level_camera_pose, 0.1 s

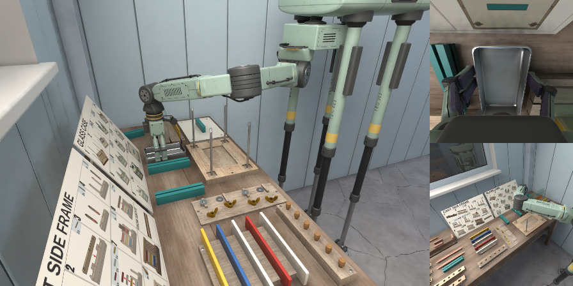R -232 508 919, 0 100 0, -35 0 94, 97. Base. Camera 1252, 0 45 89, 100 1 0
R442627480500600500465500594097 B500500500

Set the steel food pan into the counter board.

R442627480500600500465500594057
